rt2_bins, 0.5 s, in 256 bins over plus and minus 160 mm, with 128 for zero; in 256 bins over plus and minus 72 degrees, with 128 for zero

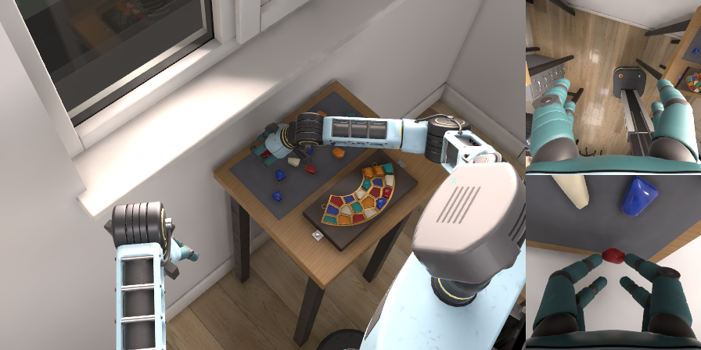R 588 -274 53, 56 4 -83, -8 100 0, 28, tips 19 -22 131, 19 22 131, -19 17 130, -19 -17 130. L 457 220 389, 0 0 -100, 0 -100 0, 112, tips 19 66 131, 19 -66 131, -19 -66 131, -19 66 131. Base. Camera 131 406 1366, 27 -41 -87, -81 -58 2

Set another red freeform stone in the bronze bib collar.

0 82 135 132 129 128 185 225 128 128 128 128 128 128 128 128 128 128 128 128 128 128 128 128 128 128 0 128 128 128 128 128 128 128 128 128 128 128 128 128 128 128
